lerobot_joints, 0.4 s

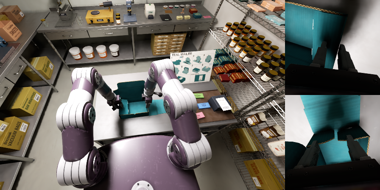R joints -9 57 18 86 9 17 -88, 476 -112 81, 3 5 -100, -100 3 -3, 67. L joints -3 57 21 85 41 23 -36, 470 107 83, -1 -26 -97, 0 97 -26, 30. Torso joints 913. Base. Head -8 56. Camera 11 -9 897, 55 -8 -83, -14 -99 0
{"right_j1.pos": -9.0, "right_j2.pos": 57.2, "right_j3.pos": 17.9, "right_j4.pos": 86.4, "right_j5.pos": 9.3, "right_j6.pos": 16.6, "right_j7.pos": -88.3, "right_grip.pos": 72, "left_j1.pos": -3.4, "left_j2.pos": 56.5, "left_j3.pos": 20.8, "left_j4.pos": 84.6, "left_j5.pos": 41.4, "left_j6.pos": 22.9, "left_j7.pos": -35.7, "left_grip.pos": 32, "t1.pos": 913.3, "forward.pos": 0.0, "left.pos": 0.0, "turn_left.pos": 0.0, "pan.pos": -8.1, "tilt.pos": 56.1}

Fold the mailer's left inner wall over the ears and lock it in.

{"right_j1.pos": -9.0, "right_j2.pos": 58.8, "right_j3.pos": 17.8, "right_j4.pos": 85.2, "right_j5.pos": 9.4, "right_j6.pos": 17.2, "right_j7.pos": -88.5, "right_grip.pos": 73, "left_j1.pos": -10.1, "left_j2.pos": 62.3, "left_j3.pos": 11.7, "left_j4.pos": 88.1, "left_j5.pos": 1.8, "left_j6.pos": 18.2, "left_j7.pos": 8.2, "left_grip.pos": 13, "t1.pos": 912.3, "forward.pos": 0.0, "left.pos": 0.0, "turn_left.pos": 0.0, "pan.pos": -8.0, "tilt.pos": 56.0}
